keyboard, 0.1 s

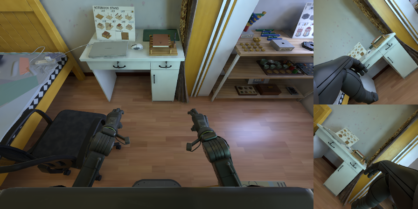R 167 541 285, -5 88 48, -9 -48 87, 65, tips 13 0 105, 20 78 105, 6 78 105, -9 34 56, -18 33 50. L -181 559 303, 0 90 43, 0 43 -90, 52, tips 13 -7 105, 17 -72 105, 3 -72 105, -11 -72 102, -23 -74 92. Base. Head 0 54. Camera 1454, 0 82 58, 100 0 0

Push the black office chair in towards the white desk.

R> a1 r1 s1 x1 L> a1 s1 x1 B -13 10 0.1
